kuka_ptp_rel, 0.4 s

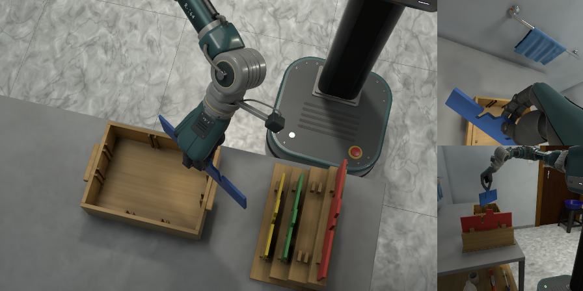R joints 121 65 -119 117 65 -76 81, 532 -277 267, -1 1 -100, 89 -45 -1, 1, tips 15 40 124, 24 57 125, 6 56 126, -10 43 56, -22 42 51. Torso joints 697. Base. Camera 853 -152 1319, -31 -10 -94, -29 96 0

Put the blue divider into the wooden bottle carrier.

PTP_REL {A1 -3.46, A2 15.67, A3 -0.31, A4 -7.23, A5 8.80, A6 18.16, A7 -43.09}
GRIP(0.0)
SET_torso({t1 1.1})
